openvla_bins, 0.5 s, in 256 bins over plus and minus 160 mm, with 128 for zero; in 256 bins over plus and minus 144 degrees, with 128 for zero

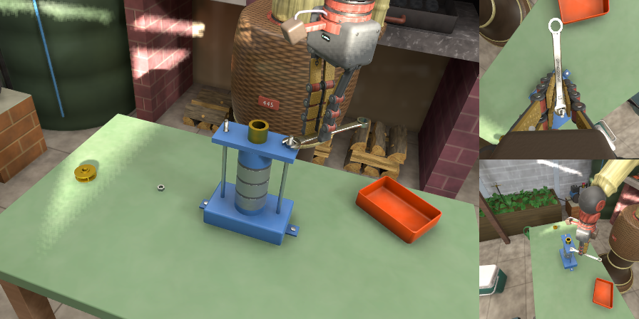R 130 -53 633, -6 78 62, 45 58 -68, 13. Camera 547, 6 -78 -62

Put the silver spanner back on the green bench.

132 110 106 128 130 130 0
